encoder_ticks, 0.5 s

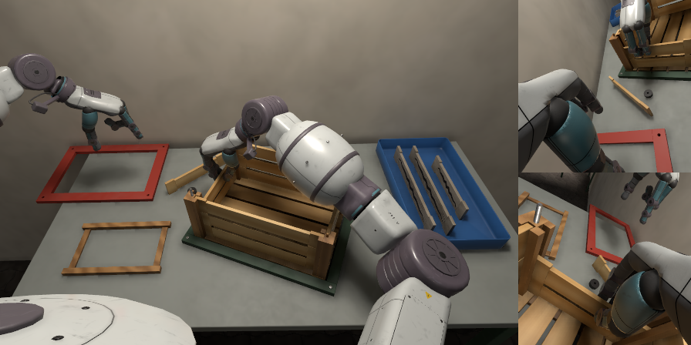R joints 113 17 -70 85 94 -69 -29, 750 178 109, 0 6 -100, -3 100 6, 6, tips 21 42 153, 29 69 155, 5 68 155. L joints -16 103 57 97 117 -61 -31, 716 472 190, 0 0 -100, -71 70 0, 64, tips 21 0 153, 21 -115 157, 8 -54 93. Torso joints 285. Base. Camera 191 -175 764, 65 27 -71, 36 -93 -3
3331,2243,1257,3019,3122,1263,1718,6,21,42,153,29,69,155,5,68,155,1864,3220,2699,3151,3377,1357,1694,64,21,0,153,21,-115,157,8,-54,93,285,0,0,2048

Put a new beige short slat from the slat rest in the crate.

3368,2235,1263,3012,3138,1249,1744,30,21,30,153,29,83,154,5,83,154,1907,3108,2653,3277,3105,1403,2060,40,23,-20,139,21,-102,151,8,-54,93,284,0,0,2048
